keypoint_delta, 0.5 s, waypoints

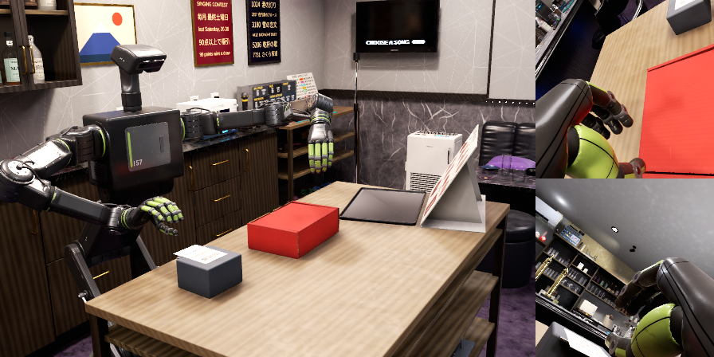R -251 463 1360, 74 37 -56, 29 -93 -23, 28, tips 15 26 124, 21 69 126, 4 68 125, -13 69 121, -28 71 110. L 135 393 1654, 0 99 -17, 13 17 98, 36, tips 15 -21 124, 21 -72 125, 4 -72 125, -13 -73 122, -27 -75 109. Base. Camera 592, -1 25 97, 100 3 0

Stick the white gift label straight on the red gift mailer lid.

R509500502497506500501498499t500500500l500500500 L510505502498502504498500495t500500500i500501500m500500500l500500500 B493493491
